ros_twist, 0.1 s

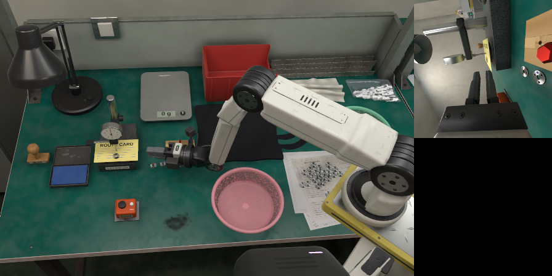R 660 153 825, 86 50 -12, -11 -6 -99, 10. Camera 153 566 1806, 35 -46 -81, -76 -64 4

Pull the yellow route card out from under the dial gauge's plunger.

twist: {linear: {x: 0.024, y: 0.011, z: -0.026}, angular: {x: 0.07, y: -0.12, z: 0.00}}
gripper: {position: 0.010}
